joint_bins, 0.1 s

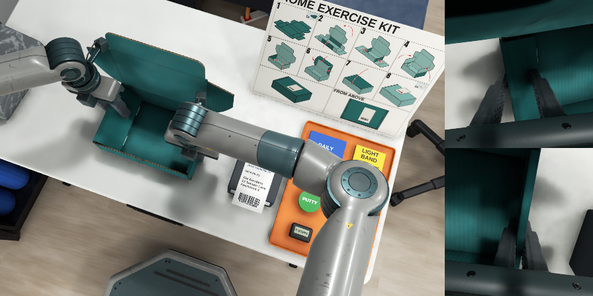R joints 77 9 -99 93 -104 80 -93, 541 53 757, 0 0 -100, 0 -100 0, 9. L joints 72 54 -86 103 83 -75 49, 578 292 791, 0 -16 -99, 0 -99 16, 40. Torso joints 672. Base. Camera 317 -93 1767, 25 9 -96, 33 -94 0

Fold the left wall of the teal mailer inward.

128 128 128 128 128 128 128 0 128 124 125 128 121 124 133 78 128 128 128 128
